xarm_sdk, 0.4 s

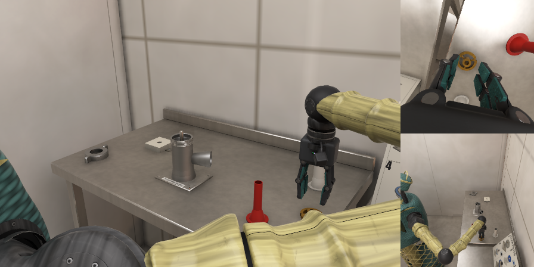R 641 -526 76, 1 2 -100, 41 91 2, 44. Base. Camera -162 -363 545, 92 14 -36, 14 -99 -3
arm.set_servo_cartesian([640.5, -526.2, 76.1, 179.0, -0.1, 155.7])
arm.set_gripper_position(338)
base.move(0.0, 0.0, 0.0)

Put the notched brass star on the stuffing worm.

arm.set_servo_cartesian([640.8, -526.5, 71.2, 179.3, 0.0, 155.7])
